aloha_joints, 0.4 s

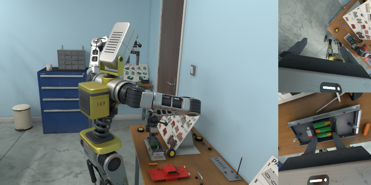R joints 80 35 -117 126 -118 70 -53, 280 -111 62, 0 0 -100, -48 -88 0, 52. L joints -23 141 40 78 134 -103 21, 421 312 519, 0 0 -100, 0 -100 0, 110. Torso joints 461. Base. Camera -521 -960 721, 60 75 -27, 79 -62 4
[-0.399, 2.459, 0.700, 1.357, 2.347, -1.799, 0.373, 1.00, 1.394, 0.605, -2.042, 2.194, -2.053, 1.215, -0.930, 0.47, 0.461, 0.000, 0.000, 0.000]

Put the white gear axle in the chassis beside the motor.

[-0.399, 2.459, 0.700, 1.357, 2.347, -1.799, 0.373, 1.00, 1.447, 0.617, -2.022, 2.237, -2.002, 1.244, -0.911, 0.47, 0.461, 0.000, 0.000, 0.000]
